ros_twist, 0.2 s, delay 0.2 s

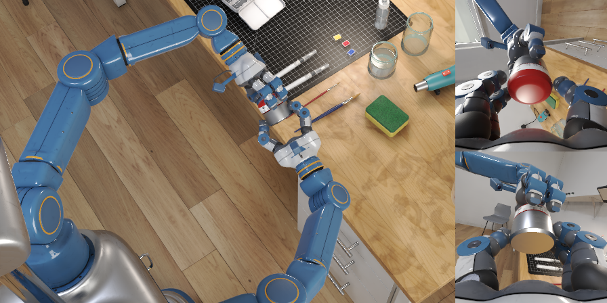R 608 126 944, 8 97 22, 97 -13 22, 53, tips 0 -38 116, 15 38 118, -16 38 117. L 609 173 966, 11 -86 -50, -8 50 -86, 62, tips 0 43 116, 15 -42 118, -16 -41 117. Camera 139 -582 2451, 19 42 -89, 83 -55 -8

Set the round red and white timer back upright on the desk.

right_twist: {linear: {x: 0.000, y: 0.000, z: 0.000}, angular: {x: 0.00, y: 0.00, z: 0.00}}
right_gripper: {position: 0.038}
right_thumb: {thumb_x: 0.000, thumb_y: 0.000, thumb_z: 0.000}
right_index: {index_x: 0.000, index_y: 0.000, index_z: 0.000}
right_middle: {middle_x: 0.000, middle_y: 0.000, middle_z: 0.000}
left_twist: {linear: {x: -0.009, y: -0.001, z: 0.000}, angular: {x: 0.04, y: -0.41, z: 0.56}}
left_gripper: {position: 0.069}
left_thumb: {thumb_x: 0.000, thumb_y: 0.000, thumb_z: 0.000}
left_index: {index_x: 0.000, index_y: 0.000, index_z: 0.000}
left_middle: {middle_x: 0.000, middle_y: 0.000, middle_z: 0.000}
